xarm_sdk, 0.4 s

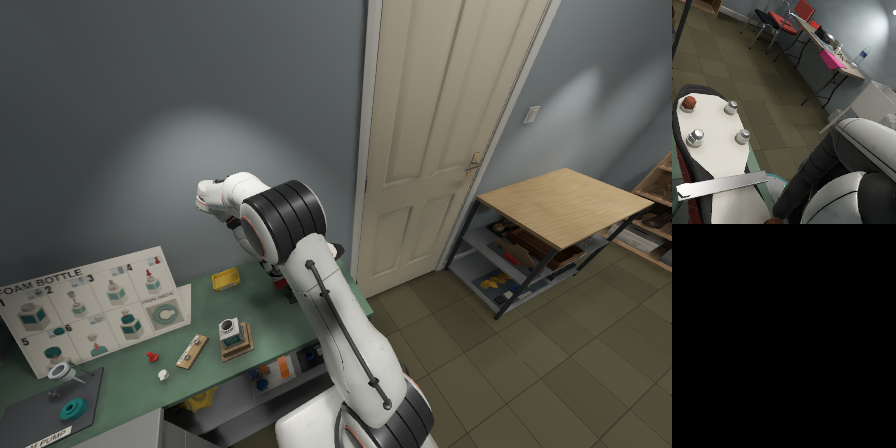R 557 44 219, -5 -5 -100, -77 -63 7, 7, tips 22 45 177, 22 85 179, 9 62 105, -14 57 94, -30 56 84. Base. Camera 17 118 835, 67 -36 -65, -47 -88 0
arm.set_servo_cartesian([557.2, 44.3, 218.9, 176.1, -0.3, -50.7])
arm.set_gripper_position(45)
arm.move_thumb(21.5, 45.0, 176.7)
arm.move_index(22.1, 84.9, 178.8)
arm.move_middle(9.2, 62.1, 105.3)
arm.move_ring(-13.8, 57.5, 93.5)
arm.move_little(-30.3, 55.5, 84.4)
base.move(0.0, 0.0, 0.0)

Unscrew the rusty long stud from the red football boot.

arm.set_servo_cartesian([557.3, 43.4, 212.9, 176.3, 0.0, -62.8])
arm.set_gripper_position(0)
arm.move_thumb(21.6, 52.7, 176.8)
arm.move_index(22.5, 81.5, 178.0)
arm.move_middle(9.1, 62.1, 105.5)
arm.move_little(-30.0, 55.5, 84.6)
base.move(0.0, 0.1, 0.0)
